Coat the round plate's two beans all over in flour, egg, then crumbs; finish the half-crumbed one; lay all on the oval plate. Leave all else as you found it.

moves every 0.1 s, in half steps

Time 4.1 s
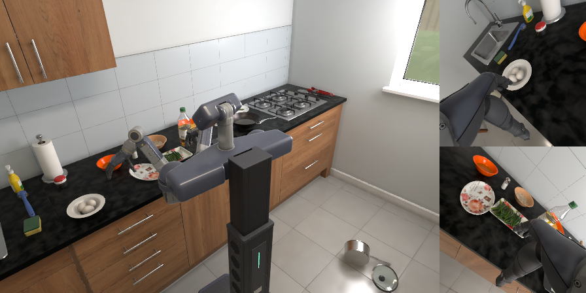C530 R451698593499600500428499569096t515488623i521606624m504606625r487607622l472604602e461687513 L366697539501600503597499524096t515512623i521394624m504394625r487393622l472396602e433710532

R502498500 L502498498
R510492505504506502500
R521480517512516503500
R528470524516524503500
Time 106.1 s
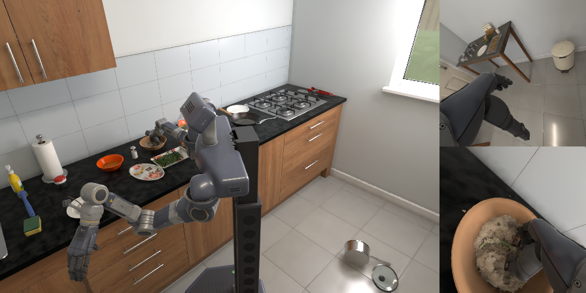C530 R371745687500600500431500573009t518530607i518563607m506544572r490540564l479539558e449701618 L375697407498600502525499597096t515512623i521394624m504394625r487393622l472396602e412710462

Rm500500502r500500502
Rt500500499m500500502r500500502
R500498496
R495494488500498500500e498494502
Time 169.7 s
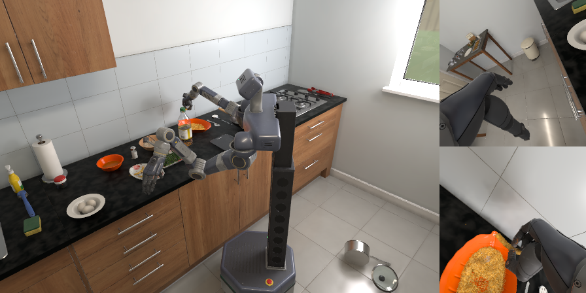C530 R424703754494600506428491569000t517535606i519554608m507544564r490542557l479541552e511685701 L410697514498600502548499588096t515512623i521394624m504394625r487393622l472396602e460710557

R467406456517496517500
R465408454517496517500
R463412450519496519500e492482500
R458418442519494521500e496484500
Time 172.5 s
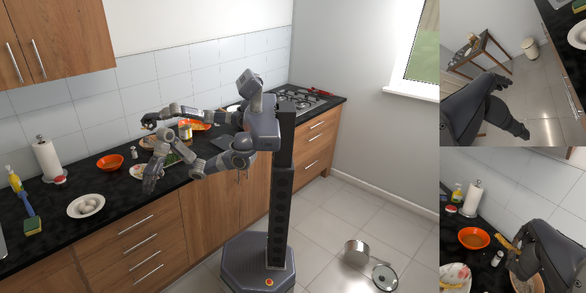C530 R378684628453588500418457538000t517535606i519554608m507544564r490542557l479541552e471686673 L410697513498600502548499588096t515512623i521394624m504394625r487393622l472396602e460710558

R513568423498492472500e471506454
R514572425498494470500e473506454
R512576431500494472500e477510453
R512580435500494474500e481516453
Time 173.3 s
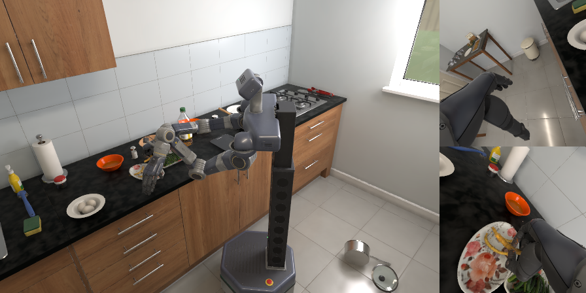C530 R384721600491600499405492531000t517535606i519554608m507544564r490542557l479541552e462693653 L410697513498600502548499588096t515512623i521394624m504394625r487393622l472396602e460710558

R509588455503496482500e495522458
R508582465501498486500e498524464
R507570482500500492500e503526478
R504558494500500498500e508524492
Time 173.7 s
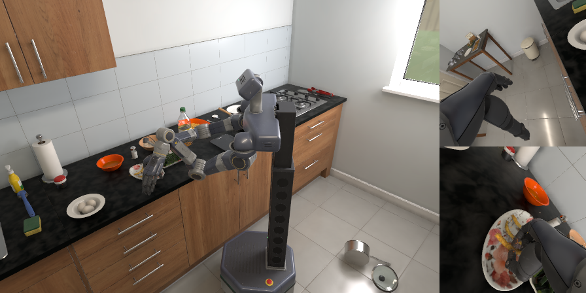C530 R385739594500600500404500530000t517535606i519554608m507544564r490542557l479541552e462698646 L410697513498600502548499588096t515512623i521394624m504394625r487393622l472396602e460710558

R502540500
R502524502
R502510502
hold
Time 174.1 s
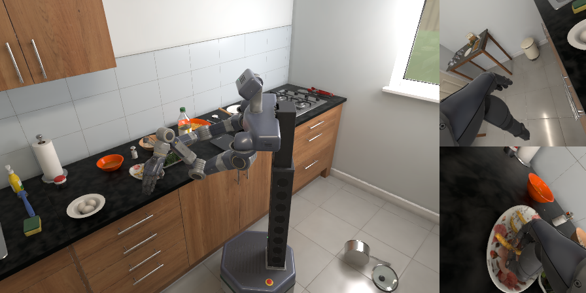C530 R385744594500600500404500529000t517535606i519554608m507544564r490542557l479541552e463701645 L410697513498600502548499588096t515512623i521394624m504394625r487393622l472396602e460710558

R502498500
hold
hold
hold
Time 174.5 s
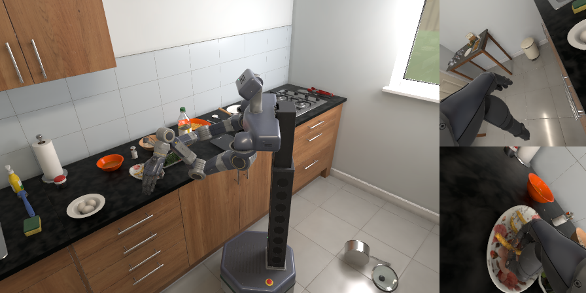C530 R385744594500600500404500529000t517535606i519554608m507544564r490542557l479541552e463701645 L410697513498600502548499588096t515512623i521394624m504394625r487393622l472396602e460710558

R504500502
R504500504
hold
hold
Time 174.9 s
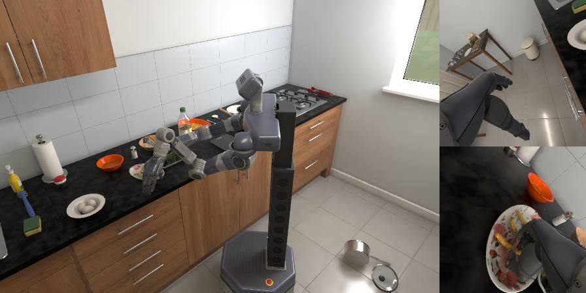C530 R385744594500600500404500529000t517535606i519554608m507544564r490542557l479541552e463701646 L410697513498600502548499588096t515512623i521394624m504394625r487393622l472396602e460710558

hold
hold
hold
R502498500
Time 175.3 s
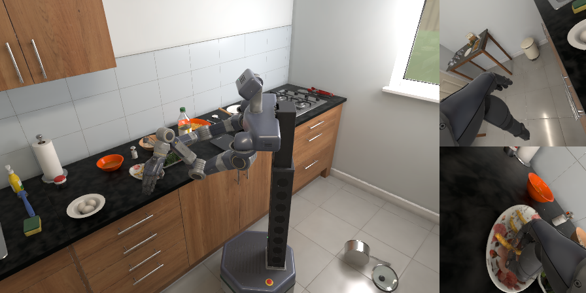C530 R385744594500600500404500529000t517535606i519554608m507544564r490542557l479541552e463701646 L410697513498600502548499588096t515512623i521394624m504394625r487393622l472396602e460710558

hold
hold
Ri500498499m500500502r500500501l500500501
Rt500500499i500503499m500499505r500499504l501498502
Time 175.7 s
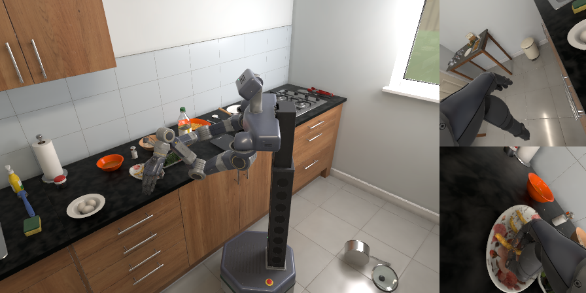C530 R385744594500600500404500529000t517535606i519555608m507544565r490542558l478541552e463701646 L410697513498600502548499588096t515512623i521394624m504394625r487393622l472396602e460710558

Rt500497501i499507500m499498508l501499505
Rt500496502i499508500m499500504r500499507l500499504
Rt500496500m500500502
Rt500498500m500500502l500500502
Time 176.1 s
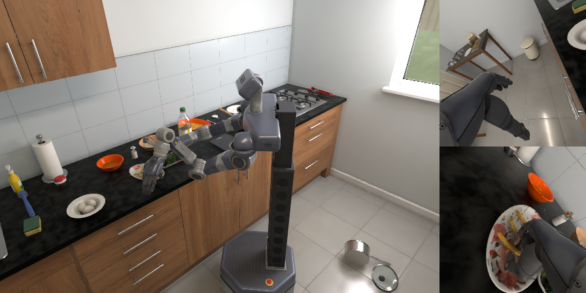C530 R385744594500600500404500529008t517531607i518563608m506543570r490540565l478540557e463701646 L410697513498600502548499588096t515512623i521394624m504394625r487393622l472396602e460710558

Rt500500499m500499503r500500502
Rm500500502l500500502
R502488500m500501502
R502476500
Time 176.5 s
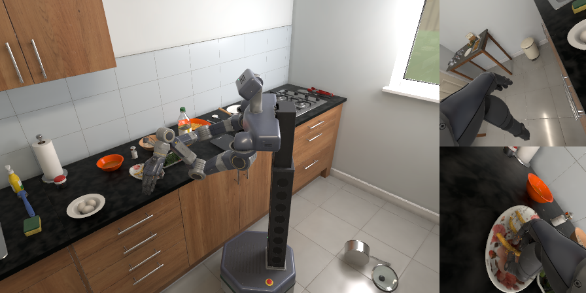C530 R385742594500600500404500529008t517531606i518564608m506543573r490540566l478540559e463701646 L410697513498600502548499588096t515512623i521394624m504394625r487393622l472396602e460710558

R502456500
R502440500i500499500
R504442500
R504454500
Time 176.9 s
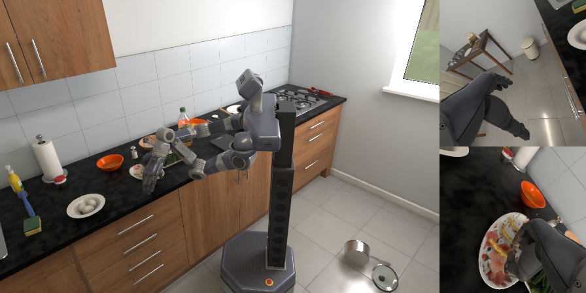C530 R385731594500600500404500529007t517531606i518563608m506544574r490540566l478540559e461697646 L410697513498600502548499588096t515512623i521394624m504394625r487393622l472396602e460710558

R502472500
hold
hold
hold
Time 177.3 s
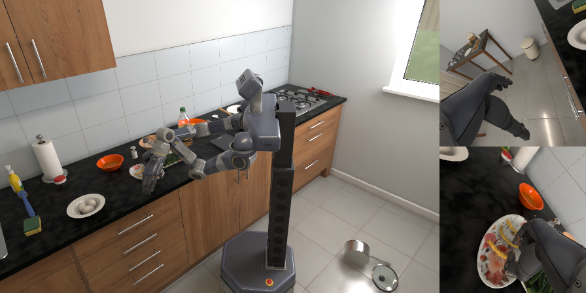C530 R385729594500600500404500529007t517531606i518563608m506544574r490540566l478540559e461695646 L410697513498600502548499588096t515512623i521394624m504394625r487393622l472396602e460710558

hold
R520480505498500508500t499494500i499506500e505500522
R541460510495500518500t499487501i498514500e515506545
R559442517494500526500t497483507i497521510e524514559
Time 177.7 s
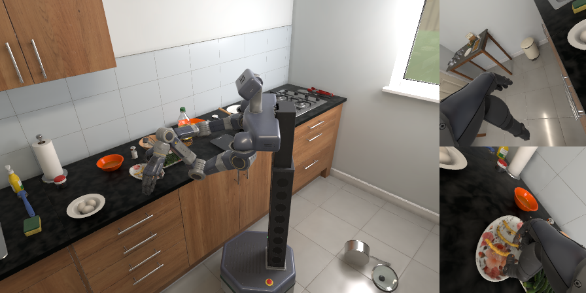C530 R390723595490600498405492529020t517523607i516572609m506544574r490540566l478540559e462696651 L410697513498600503548498588096t515512623i521394624m504394625r487393622l472396602e460710558

R569432518492500533500t497484510i498516510e528516560
R573428520492500535500t497489508i499510507e529514556
R575428518492500535500t499494504i500503502e529512550
R573428516492500535500t500497502e527510542
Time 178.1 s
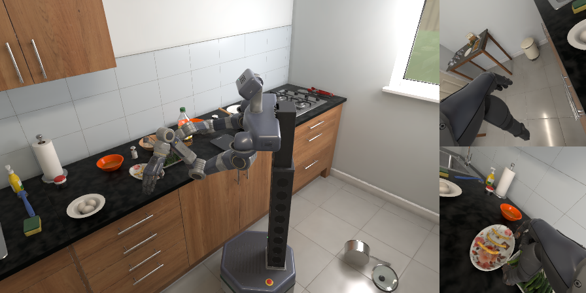C530 R405707599464593491410468531041t514509616i515586618m506544574r490540566l478540559e469699663 L410697513498600502548499588096t515512623i521394624m504394625r487393622l472396602e460710558

R567432516492500533500e522504535
R555446513493500524500t501499501
R539464510495500518500
R518482503
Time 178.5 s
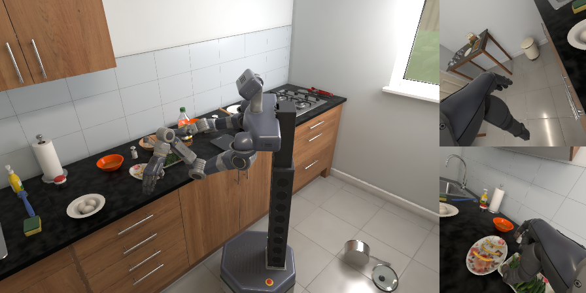C530 R415697601448585487417454532042t515508618i515586618m506544574r490540566l478540559e473700669 L411697513498600502548499588096t515512623i521394624m504394625r487393622l472396602e460710558

R506494500
hold
hold
hold
